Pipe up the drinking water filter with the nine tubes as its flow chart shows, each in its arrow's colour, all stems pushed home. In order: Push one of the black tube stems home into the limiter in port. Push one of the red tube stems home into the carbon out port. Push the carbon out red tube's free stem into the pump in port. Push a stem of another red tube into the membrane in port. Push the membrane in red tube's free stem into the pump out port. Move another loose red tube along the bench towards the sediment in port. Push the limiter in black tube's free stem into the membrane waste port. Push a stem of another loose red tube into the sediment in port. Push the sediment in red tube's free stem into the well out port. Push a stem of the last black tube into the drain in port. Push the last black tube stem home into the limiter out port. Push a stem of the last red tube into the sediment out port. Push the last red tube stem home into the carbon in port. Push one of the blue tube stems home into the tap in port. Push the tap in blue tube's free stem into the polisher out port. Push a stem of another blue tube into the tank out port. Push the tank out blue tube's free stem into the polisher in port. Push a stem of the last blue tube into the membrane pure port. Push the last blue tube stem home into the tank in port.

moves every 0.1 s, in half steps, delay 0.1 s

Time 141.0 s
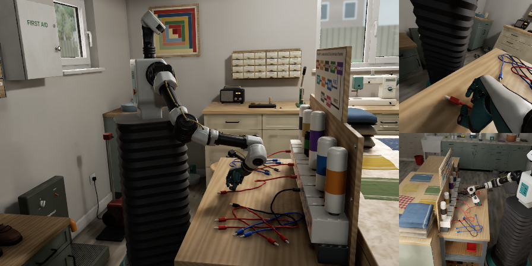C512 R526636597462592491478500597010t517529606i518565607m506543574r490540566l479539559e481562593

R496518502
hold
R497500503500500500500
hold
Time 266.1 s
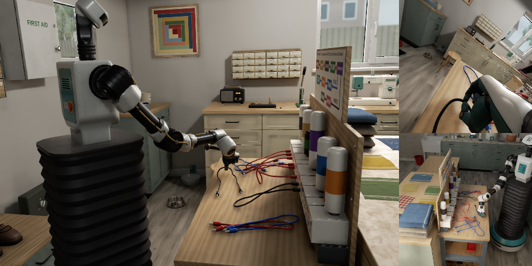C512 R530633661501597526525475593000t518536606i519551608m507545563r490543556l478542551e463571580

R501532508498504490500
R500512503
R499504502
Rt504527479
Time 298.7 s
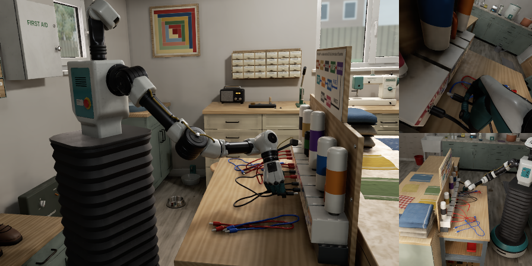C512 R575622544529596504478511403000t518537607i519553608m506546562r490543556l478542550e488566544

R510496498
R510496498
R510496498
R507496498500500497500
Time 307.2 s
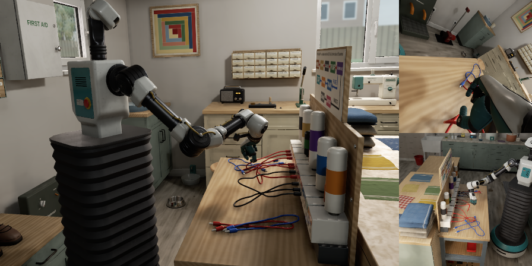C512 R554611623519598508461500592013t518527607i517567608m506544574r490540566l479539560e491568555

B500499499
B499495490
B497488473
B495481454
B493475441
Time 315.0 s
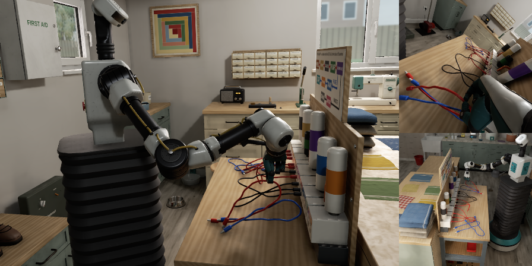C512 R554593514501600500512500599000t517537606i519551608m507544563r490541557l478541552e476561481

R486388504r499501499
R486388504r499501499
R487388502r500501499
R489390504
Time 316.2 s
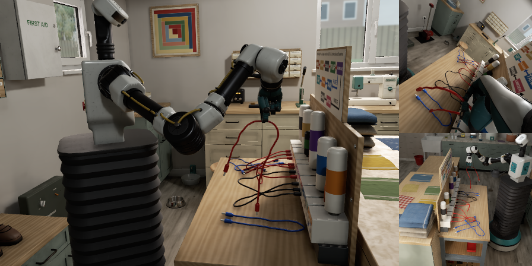C512 R549544515500600500512500599000t517537606i519551608m507545562r490543556l478541551e486541474

hold
hold
hold
hold
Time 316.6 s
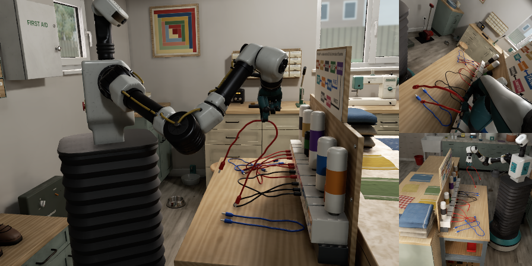C512 R549544515500600500512500599000t517537606i519551608m507545562r490543556l478541551e486541474

R499496504
hold
R497496503
hold
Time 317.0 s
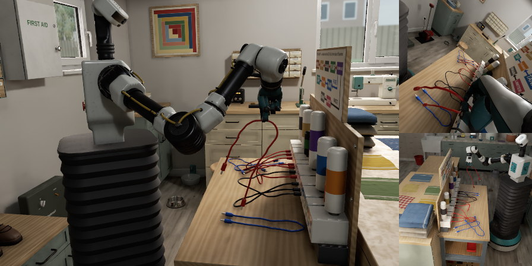C512 R549544515500600500512500599000t517537606i519551608m507545562r490543556l478541551e486541475

hold
hold
hold
hold
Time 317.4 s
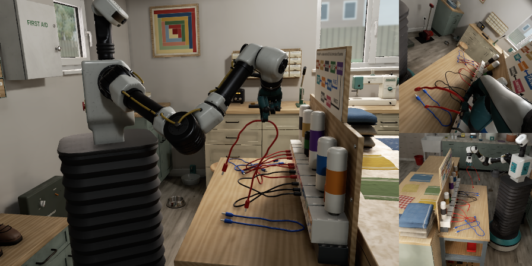C512 R549544515500600500512500599000t517537606i519551608m507545562r490543556l478541551e486541475

hold
hold
hold
hold
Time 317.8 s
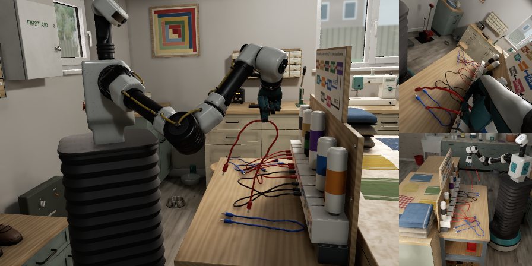C512 R549544515500600500512500599000t517537606i519551608m507545562r490543556l478541551e486541474

hold
hold
hold
hold
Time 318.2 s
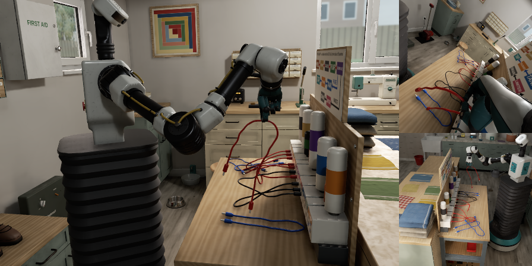C512 R549544515500600500512500599000t517537606i519551608m507545562r490543556l478541551e486541474

hold
hold
hold
R492494519503498500500
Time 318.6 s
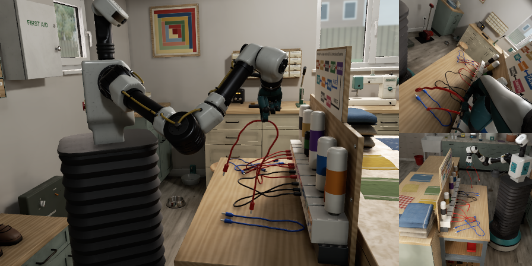C512 R549544515500600500512500599000t517537606i519551608m507545562r490543556l478541551e486541474

R484492537504494498500
R477488561507488498500
R469486579511484496500
R465484596514482496500
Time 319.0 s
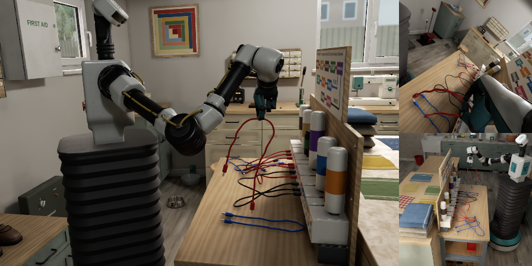C512 R546543522501600503507497600000t517537606i519551608m507545562r490543556l478541551e487542476

R461484604515482495500
R460482608517480496500
R459480607517480496500
R460482605515480497500
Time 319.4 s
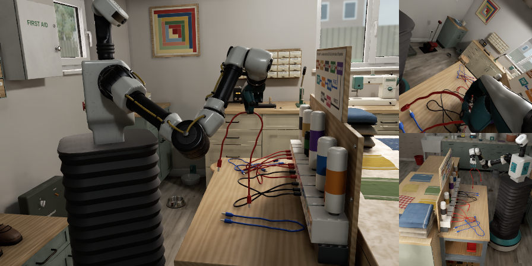C512 R540541542504599513494487599000t517537606i519551608m507545562r490543556l478541551e490548484

R463482602515482497500
R466484592514484499500
R469486579511486499500
R474488562508488499500
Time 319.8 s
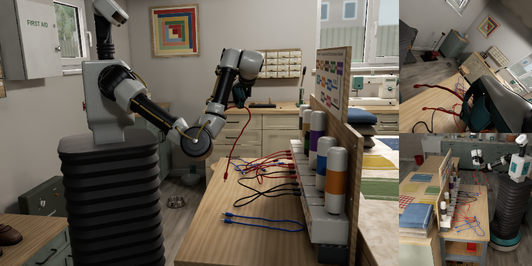C512 R533538561503597523482478596000t517537606i519551608m507545562r490543556l478541551e494555500

R480488548508490499500
R487492528
hold
hold
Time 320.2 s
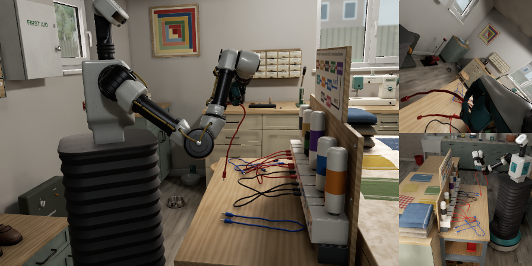C512 R530537569502596527477474594000t517537606i519551608m507545562r490543556l478541551e495559510

hold
hold
B501502499
B503511496
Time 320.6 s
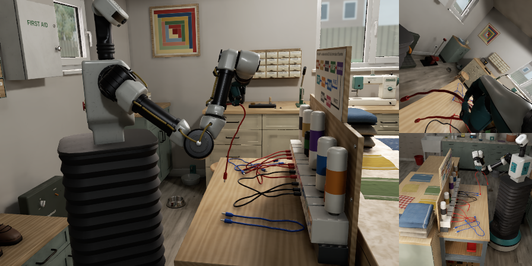C512 R530537569502596527477474594000t517537606i519551608m507545562r490543556l478541551e495559510

B507524492
B511538487
B515548484
B518557481
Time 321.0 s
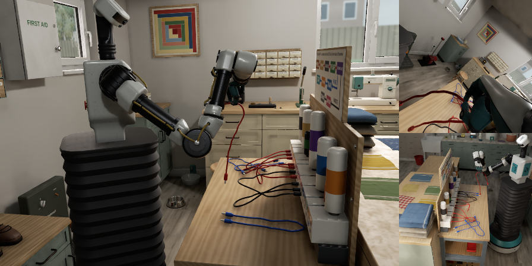C512 R529537576503596528479473594000t517537606i519551608m507545562r490543556l478541551e494559518

B519561479
B519562478
B518559480
B517555482
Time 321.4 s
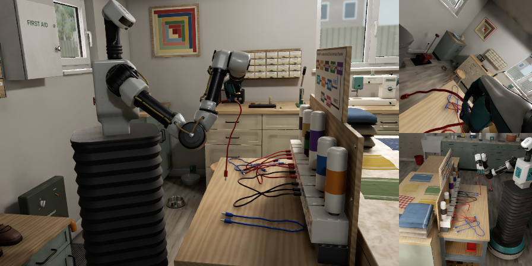C512 R529537597504596527485474595000t517537606i519551608m507545562r490543556l478541551e490559538

B514547484
B511535488
B507522492
B503510496
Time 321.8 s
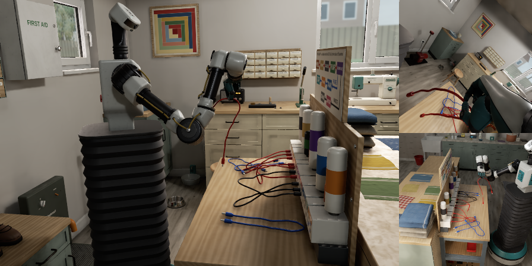C512 R530537612505596526489474596000t517537606i519551608m507545562r490543556l478541551e488559554

B501509497
B503518494
B505534489
B508547484
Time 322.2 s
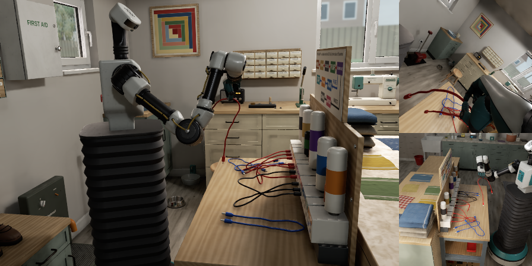C512 R529537611506596528491473596000t517537606i519551608m507545562r490543556l478541551e487559558

B510557481
B511563479
B511565479
B511562480
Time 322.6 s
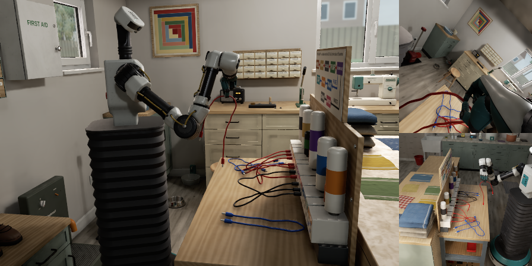C512 R528536634507596526495474597000t517537606i519551608m507545562r490543556l478541551e484559580

B510558480
B508549483
B506539487
B504526492
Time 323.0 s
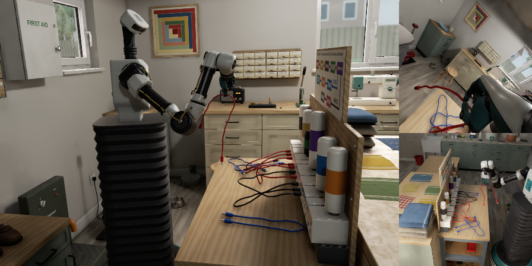C512 R528537649508596526501474597000t517537606i519551608m507545562r490543556l478541551e479559598

B502512496
hold
hold
hold
